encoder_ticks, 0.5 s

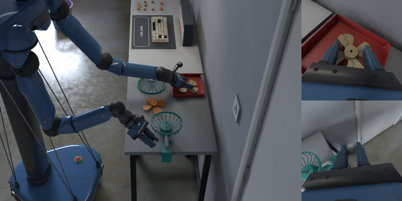R joints -8 3 113 -23 -67 -155, 606 -221 919, 77 -25 -59, -31 -95 0, 25. L joints 8 28 53 -36 -34 -134, 740 384 784, 70 43 -57, 53 -85 0, 62. Torso joints 640. Camera 730 -1404 2251, -9 74 -67, 99 13 1
1956,2083,3334,1788,1288,289,25,2141,2365,2649,1634,1666,523,62,640

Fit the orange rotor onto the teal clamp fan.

1956,2082,3335,1788,1288,289,0,2137,2333,2756,1690,1603,454,62,640
